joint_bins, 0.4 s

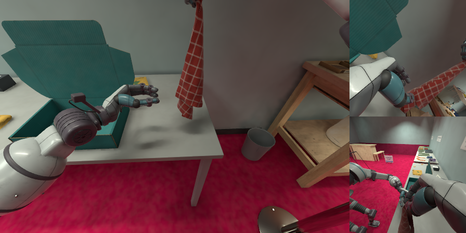R joints 138 31 -70 65 138 -105 -20, 716 -111 486, -50 4 -87, 9 100 0, 0, tips 19 57 150, 31 68 154, 5 67 154. L joints 60 49 -32 128 50 -27 97, 671 33 213, 8 -99 -9, -100 -8 -1, 32, tips 21 -32 153, 30 -84 154, 6 -85 154. Torso joints 333. Base. Head -5 42. Camera 248 -7 490, 74 -7 -67, -9 -100 0

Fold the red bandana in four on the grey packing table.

128 128 128 128 128 128 128 0 128 128 128 128 128 128 128 128 128 167 142 81 108 198 161 77 63 128 126 128 128 129 128 128 129 128 128 128 128 128 128 128
